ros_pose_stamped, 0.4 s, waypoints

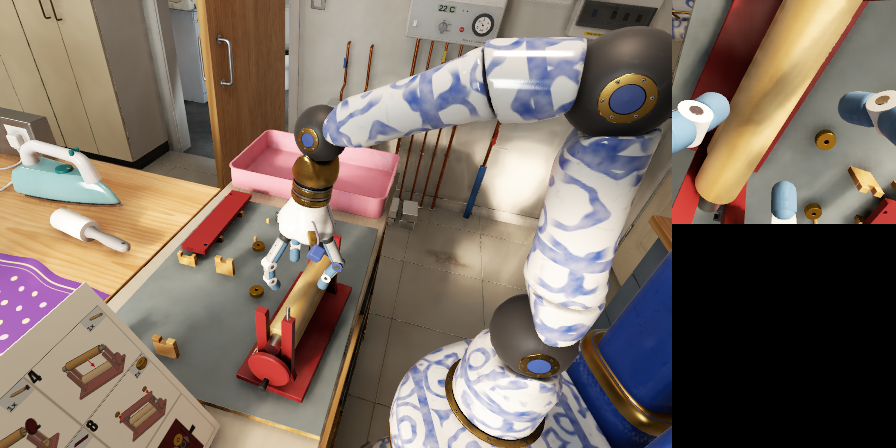R 390 -157 158, 10 4 -99, 92 -38 8, 74, tips 0 -45 146, 39 22 147, -39 22 147. Base. Camera 390 320 621, -9 -80 -60, -100 6 8
pose: {position: {x: 0.3895, y: -0.1573, z: 0.1580}, orientation: {x: 0.830, y: 0.555, z: 0.054, w: 0.013}}
gripper: {position: 0.0739}
thumb: {thumb_x: 0.0000, thumb_y: -0.0451, thumb_z: 0.1465}
index: {index_x: 0.0392, index_y: 0.0222, index_z: 0.1466}
middle: {middle_x: -0.0388, middle_y: 0.0223, middle_z: 0.1469}
base: {forward: 0.0000, left: 0.0000, turn_left: 0.000}

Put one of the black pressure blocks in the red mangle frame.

pose: {position: {x: 0.3760, y: -0.1914, z: 0.2175}, orientation: {x: 0.901, y: 0.423, z: 0.093, w: 0.041}}
thumb: {thumb_x: 0.0000, thumb_y: -0.0454, thumb_z: 0.1465}
index: {index_x: 0.0388, index_y: 0.0221, index_z: 0.1465}
middle: {middle_x: -0.0392, middle_y: 0.0228, middle_z: 0.1465}
